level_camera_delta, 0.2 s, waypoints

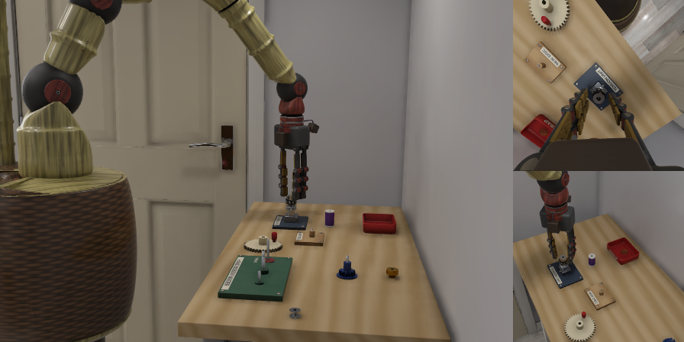R 97 359 1655, 1 100 0, -67 1 75, 44. Base. Camera 453, 0 18 98, 100 0 0

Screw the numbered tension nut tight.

R499481500501499499516 B500500500
